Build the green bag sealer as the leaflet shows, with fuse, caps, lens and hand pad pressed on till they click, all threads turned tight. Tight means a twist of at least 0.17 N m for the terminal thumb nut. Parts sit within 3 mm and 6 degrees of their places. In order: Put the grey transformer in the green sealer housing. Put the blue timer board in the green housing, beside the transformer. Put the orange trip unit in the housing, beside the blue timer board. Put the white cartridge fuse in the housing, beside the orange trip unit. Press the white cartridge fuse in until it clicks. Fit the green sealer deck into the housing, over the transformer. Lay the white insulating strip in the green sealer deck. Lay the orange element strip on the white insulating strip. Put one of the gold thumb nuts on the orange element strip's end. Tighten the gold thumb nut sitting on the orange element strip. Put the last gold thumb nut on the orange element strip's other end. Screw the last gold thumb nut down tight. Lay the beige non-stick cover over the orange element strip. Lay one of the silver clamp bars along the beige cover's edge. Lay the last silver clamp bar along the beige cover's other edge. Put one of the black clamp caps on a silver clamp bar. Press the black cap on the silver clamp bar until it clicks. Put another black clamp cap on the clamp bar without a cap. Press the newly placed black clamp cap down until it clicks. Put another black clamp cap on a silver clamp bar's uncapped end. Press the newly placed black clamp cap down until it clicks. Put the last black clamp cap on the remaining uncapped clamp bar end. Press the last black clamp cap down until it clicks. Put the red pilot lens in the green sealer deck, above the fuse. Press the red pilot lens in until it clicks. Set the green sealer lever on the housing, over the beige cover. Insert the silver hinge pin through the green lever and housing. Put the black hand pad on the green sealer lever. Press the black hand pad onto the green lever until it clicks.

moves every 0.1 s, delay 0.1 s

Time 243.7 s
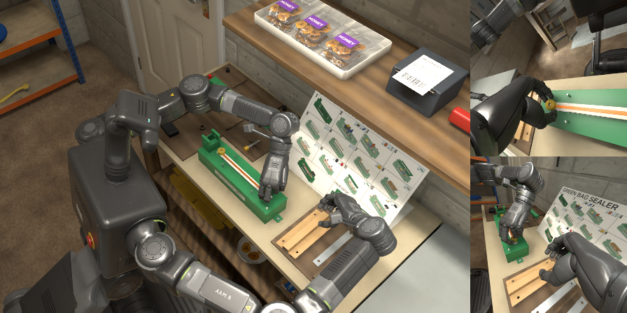C550 R561763411454586523517483597035t515522624i521572625m504572625r488573622l472574609e523742328 L525778442500600501517499599027t514474623i523432625m505433624r490458556l478459551e469735503

L498497499499445499500t500501501m500498501r500501504l500501504e473469528
L499498499499450499500m501498501
L499498500499454499500t501501501i500499501r500501507l501502505e481452501
L499498500499459499500i500499500
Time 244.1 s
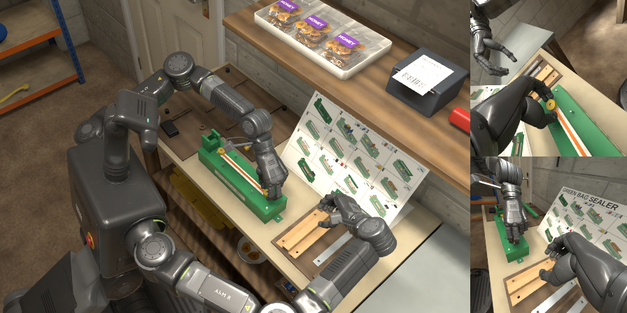C550 R561763411454585523517483597035t515522624i521572625m504572625r488573622l472574609e523742328 L524778442499600501452499588029t514475624i523431625m506431625r490459560l478460555e458724516

L498498500500461499500r500500504l501501503
L498499500500461500500e490445463
L498498500500460500500r500500501l500500502
L499499500499460500500r500500501e498469462
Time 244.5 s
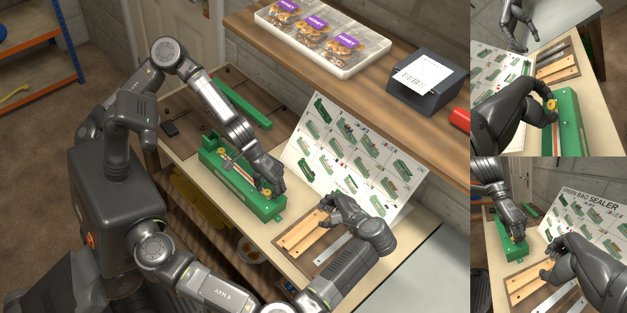C550 R561763411453585523517483597035t515522624i521572625m504572625r488573622l472574609e523742328 L524778442500600501410499543030t515476625i523430625m506431625r490460565l479461559e453702508

L499500500500455500500e509493474
L499501500500448500500t500498500m500501500e520511481
L499501500500442499500t500494500i500505501m500505500e530526482
L499501499500439499500t500494500i500509501e538542481
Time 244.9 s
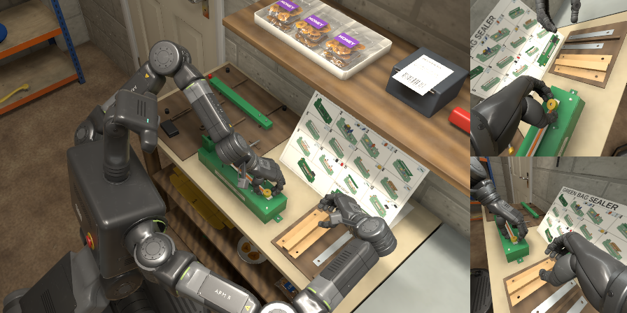C550 R561763411454586523517483597035t515522624i521572625m504572625r488573622l472574609e524742328 L524778442499600501402499479029t515475625i523430625m506431625r490460566l478461560e455696496

L499501499500445500500t500494500i500505500m500505500e537549483
L498501500500456500500t500499500i500505500m500505500e531547484
L497500501500471500500t501494498i500503499m500502499l500500499e519532489
Lt502488496i499505498m500503498r500500497l501500498
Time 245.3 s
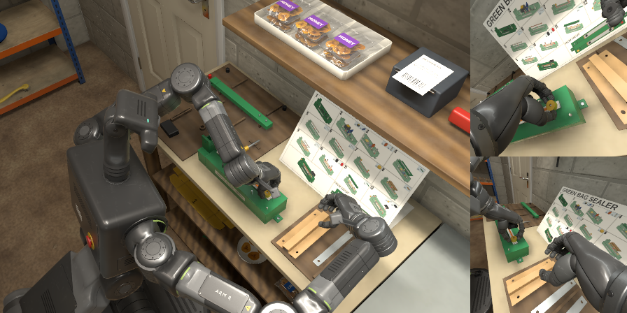C550 R561763411454585523517483597035t515522624i521572625m504572625r488573622l472574609e523742328 L525779442500600500438501422019t514472625i524437626m506438625r490460566l478461560e468712489

L498500500t503483495i499507497m500505497l501500497
Lr500500497
Li499509498m500505498r500500497l501500497
L499499501500502501500r500500497e501505502
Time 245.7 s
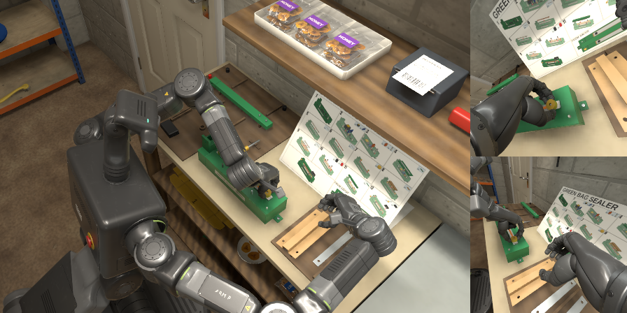C550 R561763411454586523517483597035t515522624i521572625m504572625r488573622l472574609e523742328 L524779442500600500443500418016t514469624i524438625m507438624r490460563l479461557e470716488

L499499501500513501500r500500497l500500498e501513513
L499499500500527500500r500500497l500500498e498522529
L499499501499543500500
L499499501499556500500i498509497r500499498l500499498
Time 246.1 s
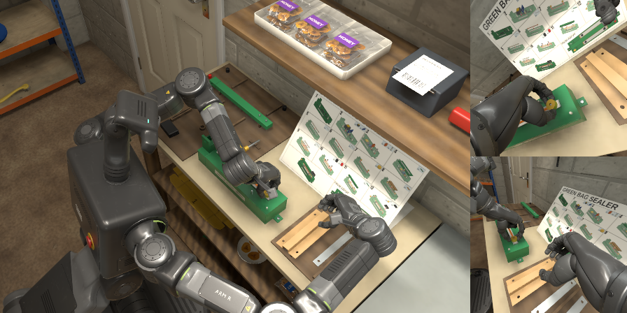C550 R561763411453585523517483597035t515522624i521572625m504572625r488573622l472574609e524742328 L524779442499600500425500434016t514470624i524438626m507439624r490460559l479461554e470720493

L499500500500562500500
L498500500500561500500
L498499500499557500500t501485496r499499499l500499499
L498500500499552500500e486521525
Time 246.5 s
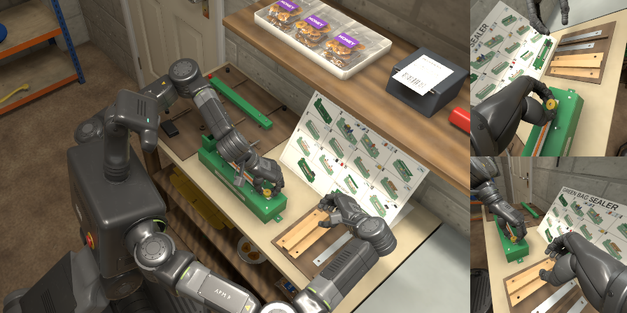C550 R561763411454585523517483597035t515522624i521572625m504572625r488573622l472574609e523742328 L525779442499600501401499511016t515469624i524437626m507439624r491459558l479460552e462727512

L498500500499549500500
L498499500500547500500t500486496r500499499l500499499
L498500500499547500500t496486495i499511496e504523500
L499500500500548500500t492487495r500499499
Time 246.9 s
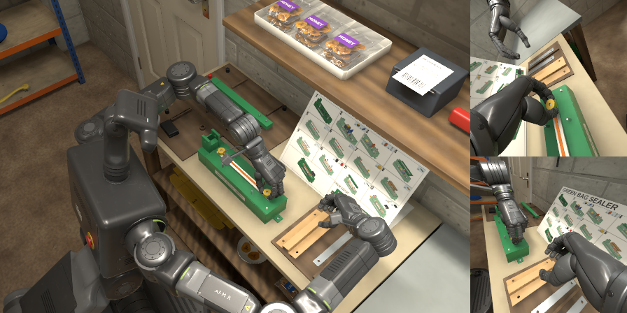C550 R561763411454585523517483597035t515522624i521572625m504572625r488573622l472574609e523742328 L525779442500600501424499565016t520469624i524437626m506438625r490459557l478459552e459736520

L499500501500550500500
L500500502500553500500t487489496i499508498m500507498r500499499e521518472
L501500503500557500500
L501501502500562501500t487491497i499505499m500508497e530497448
